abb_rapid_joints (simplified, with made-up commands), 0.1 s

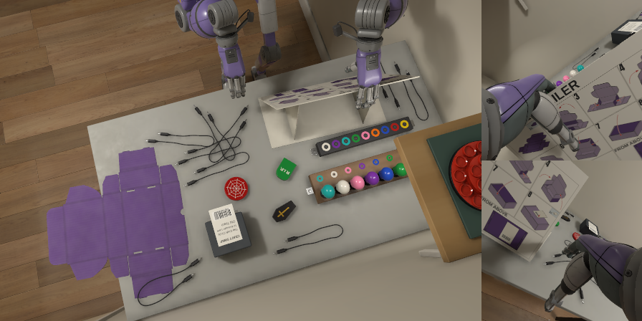R joints 30 10 -14 143 1 -109 17, 396 -140 119, 0 0 -100, 100 0 0, 96, tips 15 -12 123, 21 106 124, 4 106 125, -13 107 122. L joints 79 38 -38 110 40 -98 42, 558 175 225, 0 0 -100, -100 0 0, 96, tips 15 12 123, 21 -106 124, 4 -106 125, -12 -107 122. Torso joints 438. Base. Camera 915 -262 1181, -22 6 -97, 24 97 1
T_ROB_R: MoveAbsJ [30.3,9.9,-14.2,142.6,0.7,-109.4,17.4], v10, fine, tool0;
T_ROB_R: g_MoveTo 96.0;
T_ROB_R: Set_thumb [14.9,-12.0,123.1];
T_ROB_R: Set_index [21.1,105.6,124.3];
T_ROB_R: Set_middle [3.9,106.3,125.3];
T_ROB_R: Set_ring [-12.6,106.7,121.6];
T_ROB_L: MoveAbsJ [78.9,37.7,-37.5,110.2,40.3,-98.1,42.1], v10, fine, tool0;
T_ROB_L: g_MoveTo 96.0;
T_ROB_L: Set_thumb [15.1,12.0,123.1];
T_ROB_L: Set_index [21.1,-105.7,124.2];
T_ROB_L: Set_middle [4.0,-106.2,125.3];
T_ROB_L: Set_ring [-12.5,-106.9,121.5];
Set_torso [438.2];
Set_base [0.0,0.0,0.0];

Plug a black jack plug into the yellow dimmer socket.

T_ROB_L: Set_middle [4.0,-105.2,125.3];
T_ROB_L: Set_ring [-12.5,-105.9,121.5];
